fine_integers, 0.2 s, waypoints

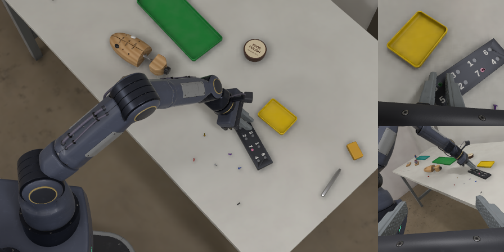R 465 -64 279, -18 94 -28, 96 10 -25, 110. L 575 490 30, 57 -6 -82, -11 -99 0, 14. Camera 511 -207 1767, -6 36 -93, 99 11 -2
46527,-6446,27904,-14195,-13081,-7669,11000,57462,49020,3012,29633,-1643,9292,1405

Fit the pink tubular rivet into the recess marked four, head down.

46548,-6447,27897,-14189,-13086,-7680,11000,57501,48869,3586,29570,-1706,9425,1405
